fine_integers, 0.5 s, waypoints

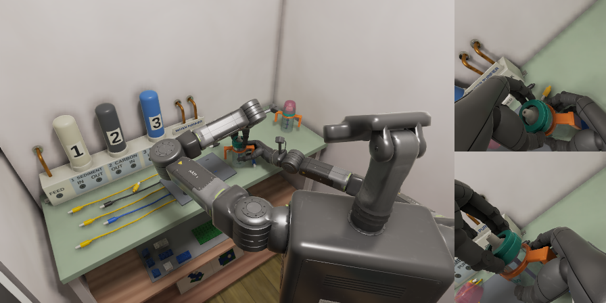R 521 329 917, -19 94 -30, 98 20 0, 51, tips 15 12 124, 21 77 125, 4 78 125, -12 76 122, -28 73 109. L 515 333 983, 1 0 -100, -76 -64 -1, 51, tips 15 -15 124, 24 -80 125, 6 -81 125, -10 -43 56, -22 -42 51. Base. Camera -383 198 1703, 75 15 -65, 19 -98 -1
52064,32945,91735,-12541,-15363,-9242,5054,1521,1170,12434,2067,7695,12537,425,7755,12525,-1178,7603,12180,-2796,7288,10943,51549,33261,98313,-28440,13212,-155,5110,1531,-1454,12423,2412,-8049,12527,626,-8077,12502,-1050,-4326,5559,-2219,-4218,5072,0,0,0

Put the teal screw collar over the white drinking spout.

52066,32950,91676,-12549,-15343,-9225,3549,1612,3673,12032,2019,6438,12328,420,6978,12321,-1204,7210,12071,-2789,7272,10942,51604,33290,97296,-28447,13200,-163,3656,1633,-3186,12149,2346,-7171,12455,609,-7085,12323,-1025,-4270,5565,-2176,-4216,5063,-11,-15,1
